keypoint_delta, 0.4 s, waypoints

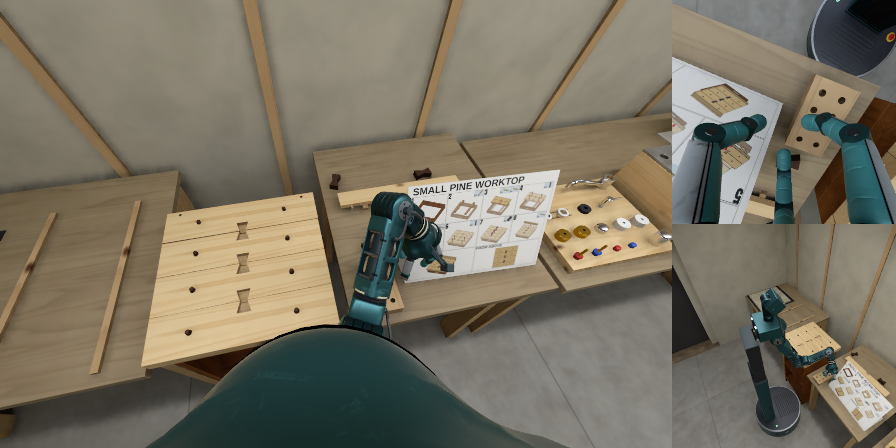R 197 664 344, 7 100 -2, -100 7 -2, 48, tips 0 -32 153, 28 16 153, -28 16 153. Base. Camera 798, 0 82 58, 100 0 0

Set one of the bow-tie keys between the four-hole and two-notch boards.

R400531574531488489524506501t500500500i500500500m500500500
